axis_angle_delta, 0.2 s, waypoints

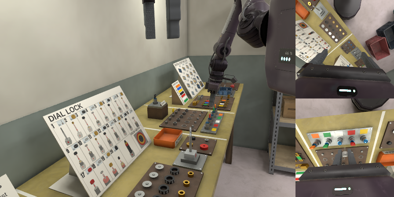R 30 -544 109, 11 -10 -99, 69 72 0, 18. L 512 -6 476, 0 0 -100, 0 100 0, 110. Base. Camera 674 413 471, -28 -92 -27, -95 31 -6

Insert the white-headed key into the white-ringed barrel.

right position: -1.7 -1.1 -0.9; rotation: -0.82 -0.58 0.01 1.2; gripper: 0.9
left position: 0.1 0.0 0.0
base: 0.0 0.0 0.0
